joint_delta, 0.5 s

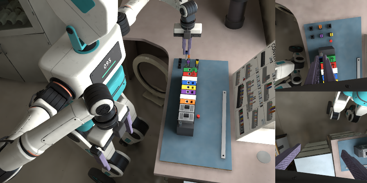R joints 139 57 -104 107 -56 108 -127, 360 -275 412, 0 0 -100, 0 100 0, 128. L joints 97 93 -90 125 93 -96 -39, 318 412 205, 0 0 -100, 95 33 0, 11. Torso joints 307. Base. Camera 658 -513 1138, -38 50 -78, 87 48 -11

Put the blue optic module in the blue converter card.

R500500500499501500500500 L501282484435511527647489 B500500500
